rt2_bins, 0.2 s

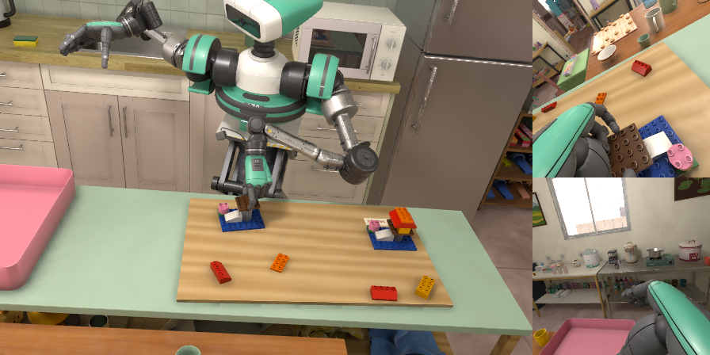R 388 -426 1225, 77 -11 -63, 6 -97 24, 96, tips 15 -12 123, 21 106 124, 4 106 125, -13 107 122, -28 104 102. L 419 64 881, 2 -8 -100, -89 -45 2, 35, tips 15 -13 114, 16 -80 114, 6 -45 64, -10 -43 57, -22 -41 52. Base. Camera 1468 273 1677, -83 -13 -55, -21 97 10

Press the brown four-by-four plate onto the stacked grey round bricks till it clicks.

0 128 128 128 128 128 128 0 128 128 128 128 128 128 128 128 128 128 128 128 128 128 128 128 128 128 127 128 128 202 128 128 128 128 128 128 128 128 128 128 128 128 128 128 128 128 128 128
